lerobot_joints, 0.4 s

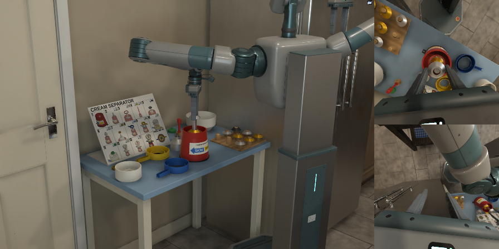R joints 51 135 2 131 154 -108 31, 131 -396 619, 0 0 -100, 0 100 0, 60. L joints 103 55 -119 139 -99 73 -46, 401 263 210, -1 1 -100, -77 64 1, 57. Torso joints 785. Base. Camera -1439 1388 883, 82 -48 -32, -51 -86 0
{"right_j1.pos": 51.0, "right_j2.pos": 134.6, "right_j3.pos": 2.3, "right_j4.pos": 131.0, "right_j5.pos": 154.2, "right_j6.pos": -108.1, "right_j7.pos": 31.0, "right_grip.pos": 47, "left_j1.pos": 102.8, "left_j2.pos": 55.2, "left_j3.pos": -118.8, "left_j4.pos": 139.3, "left_j5.pos": -98.7, "left_j6.pos": 73.2, "left_j7.pos": -46.4, "left_grip.pos": 44, "t1.pos": 784.9, "forward.pos": 0.0, "left.pos": 0.0, "turn_left.pos": 0.0}

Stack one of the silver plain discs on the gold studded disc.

{"right_j1.pos": 51.0, "right_j2.pos": 134.6, "right_j3.pos": 2.3, "right_j4.pos": 131.0, "right_j5.pos": 154.2, "right_j6.pos": -108.1, "right_j7.pos": 31.0, "right_grip.pos": 47, "left_j1.pos": 96.1, "left_j2.pos": 53.6, "left_j3.pos": -122.4, "left_j4.pos": 136.8, "left_j5.pos": -107.9, "left_j6.pos": 69.4, "left_j7.pos": -44.5, "left_grip.pos": 41, "t1.pos": 785.2, "forward.pos": 0.0, "left.pos": -0.1, "turn_left.pos": 0.0}
